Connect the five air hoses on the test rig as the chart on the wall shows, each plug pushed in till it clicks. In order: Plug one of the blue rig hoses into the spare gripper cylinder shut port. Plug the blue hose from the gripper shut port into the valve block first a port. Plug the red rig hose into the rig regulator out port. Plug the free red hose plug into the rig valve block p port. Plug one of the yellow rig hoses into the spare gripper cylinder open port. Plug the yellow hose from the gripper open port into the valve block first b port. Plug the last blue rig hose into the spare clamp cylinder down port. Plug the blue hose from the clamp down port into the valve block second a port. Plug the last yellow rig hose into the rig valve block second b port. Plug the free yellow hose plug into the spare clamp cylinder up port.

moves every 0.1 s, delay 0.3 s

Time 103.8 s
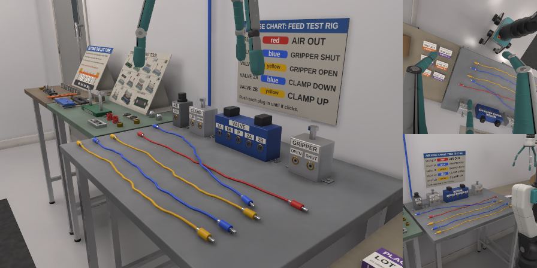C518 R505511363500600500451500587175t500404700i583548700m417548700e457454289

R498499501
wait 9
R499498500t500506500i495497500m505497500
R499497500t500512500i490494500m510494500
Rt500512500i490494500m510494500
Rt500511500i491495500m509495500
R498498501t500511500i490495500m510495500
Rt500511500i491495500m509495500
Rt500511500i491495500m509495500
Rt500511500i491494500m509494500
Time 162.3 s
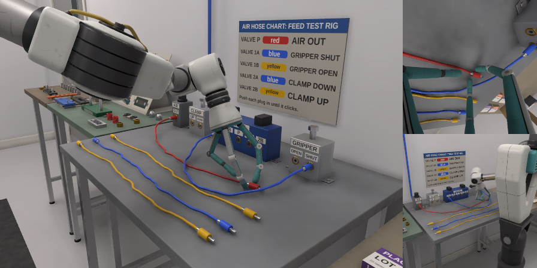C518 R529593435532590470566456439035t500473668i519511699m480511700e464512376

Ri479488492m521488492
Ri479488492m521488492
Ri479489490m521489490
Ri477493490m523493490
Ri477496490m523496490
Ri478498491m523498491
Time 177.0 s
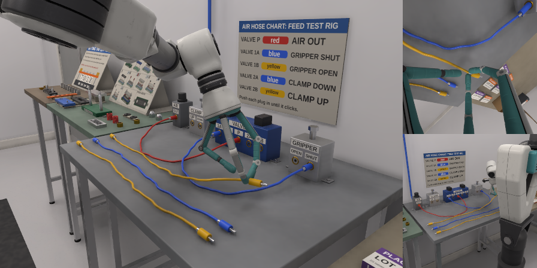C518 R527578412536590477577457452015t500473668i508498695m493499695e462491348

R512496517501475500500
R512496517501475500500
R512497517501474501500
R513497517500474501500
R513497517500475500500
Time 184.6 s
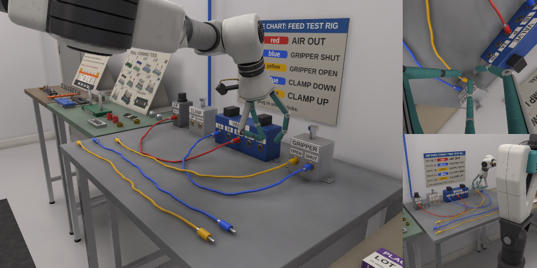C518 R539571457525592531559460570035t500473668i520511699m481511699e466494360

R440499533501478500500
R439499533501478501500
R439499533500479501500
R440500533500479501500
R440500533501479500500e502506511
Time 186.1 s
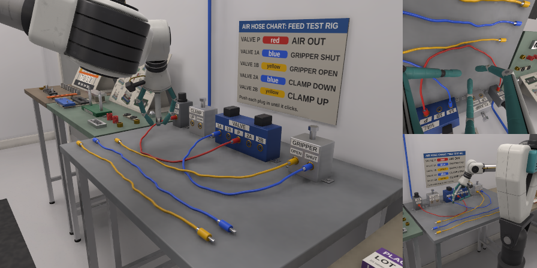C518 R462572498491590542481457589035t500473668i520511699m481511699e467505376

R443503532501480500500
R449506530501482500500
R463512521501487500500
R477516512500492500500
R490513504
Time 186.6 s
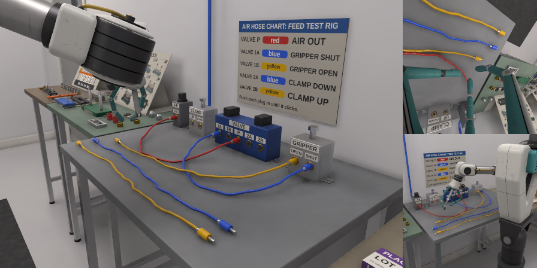C518 R438573511479590538456456579035t500473668i520511699m481511699e466511392

R496507501
hold
hold
hold
hold
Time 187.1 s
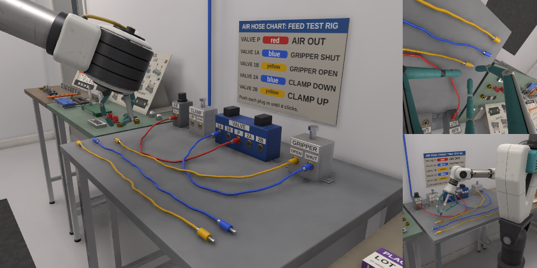C518 R432578514476590536451456575035t500473668i520511699m481511699e464514397

hold
R499505500500499500500
R499512500500497500500
R499521500500496500500
R500526500500495500500
R500527500500496500500
R500525500500497500500
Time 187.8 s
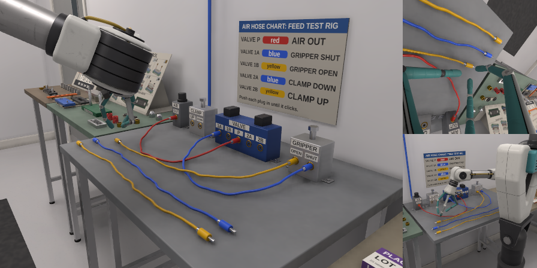C518 R432581514475590536449456574035t500473668i520511699m481511699e464515397

R499521500
R499517500
R498511500
hold
hold
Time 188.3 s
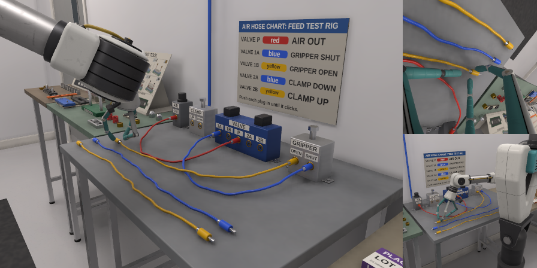C518 R432591514473590535446456572035t500473668i520511699m481511699e462518397

hold
hold
Ri481489494m518489495
Ri479488492m520488493
Ri480489493m519489493
Ri480491491m521490490
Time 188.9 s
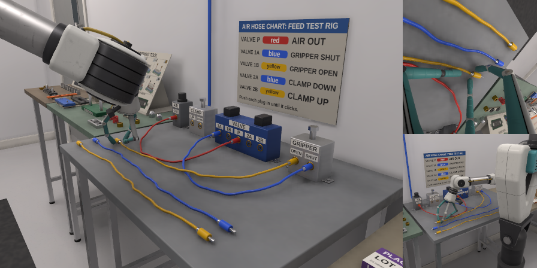C518 R432593514473590535446456572028t500473668i515509698m485509698e461519397

Ri479493490m522492490
Ri480495491m521495491
Ri480498492m520497492
hold
hold
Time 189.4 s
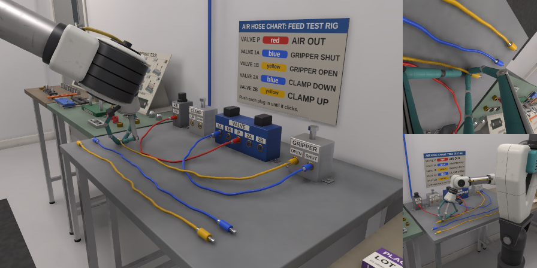C518 R432593514473590535446456572016t500473668i508498695m492499695e461519397

R499491500
R499481500500502499500
R502468499500505499500e508486495
R505460497500508500500
R515461493500514500500
R524469490500519500500
R531480487500522500500
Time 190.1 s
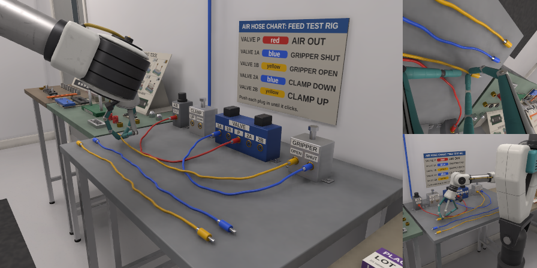C518 R433585513476590536449457574016t500473668i508498695m492499695e463516396

R535489486500524500500
R537494486499525500500
R537497486499525500500
R538497486500525500500
R537497486500525500500
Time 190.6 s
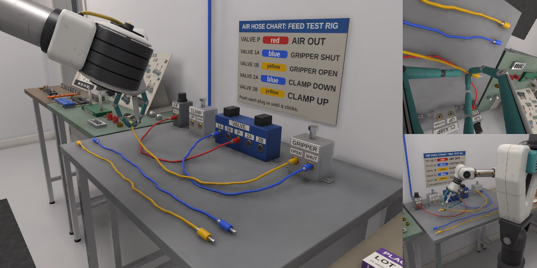C518 R447577509487590541474457586016t500473668i508498695m492499695e465512388

R537498486500525500500
R537497486499525500500
R538497487499525499500
R537497487499525499500
R536498487500525499500
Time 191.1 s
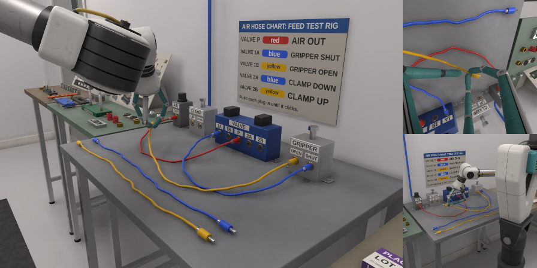C518 R464576504502590543507457590016t500473668i508498695m492499695e465511381

R537497487500525499500e500498495
R538497487500525500500e501496497
R538497487499525500500
R537497487499525500500
R537497488499525499500
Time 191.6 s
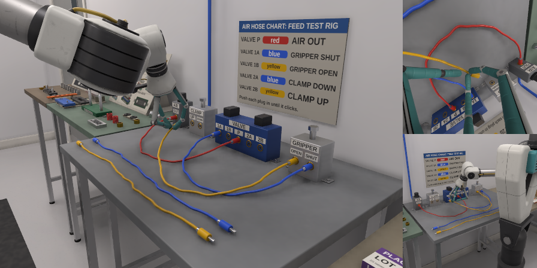C518 R482576499517591538538458582016t500473668i508498695m492499695e465511379

R538499489500525499500
R539503491500524499500
R537511496500520500500
R533519501500515500500
R525522505500509499500
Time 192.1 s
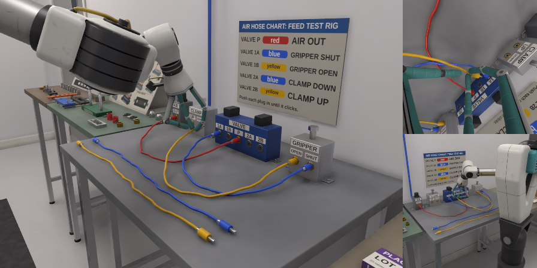C518 R499576494529591529565459564016t500473668i508498695m492499695e465511381

R517520506
R508513504
hold
hold
R498499500500500500500
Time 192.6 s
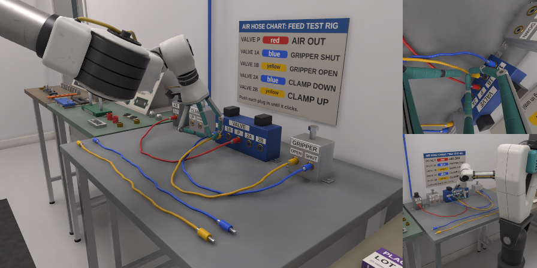C518 R510584495533591525573459554016t500473668i508498695m492499695e464515388

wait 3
R504498505500500501500
R509499509499500501500
R513499512
R514499512
R515497512
